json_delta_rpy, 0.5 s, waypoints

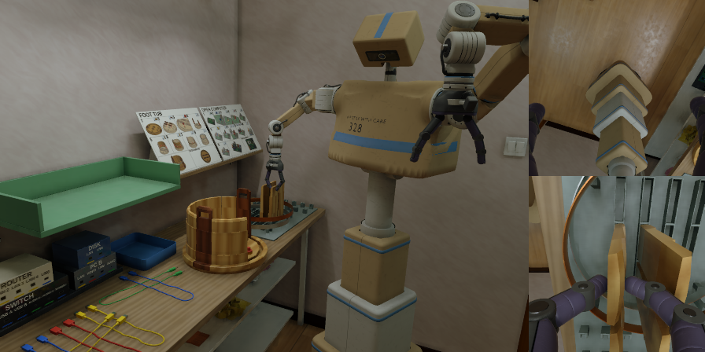R 0 -631 199, 0 0 -100, 40 -92 0, 13, tips 0 -15 146, 0 14 147. L 335 400 561, 0 0 -100, 77 -64 0, 126, tips 0 75 146, 0 -74 147. Base. Camera 1189 828 716, -59 -77 -24, -80 61 2

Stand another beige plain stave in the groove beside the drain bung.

{"right": {"rotation": {"roll": 0.1, "pitch": -0.1, "yaw": 0.3}, "grip": 0.00, "thumb": {"thumb_x": 0.0, "thumb_y": 32.4, "thumb_z": -19.0}, "index": {"index_x": 0.0, "index_y": -44.6, "index_z": -33.0}}, "left": {"position": {"x": -0.1, "y": -0.4, "z": 0.1}, "rotation": {"roll": 0.2, "pitch": 0.0, "yaw": -0.7}}, "base": {"forward": -0.2, "left": 0.1, "turn_left": 0.0}}
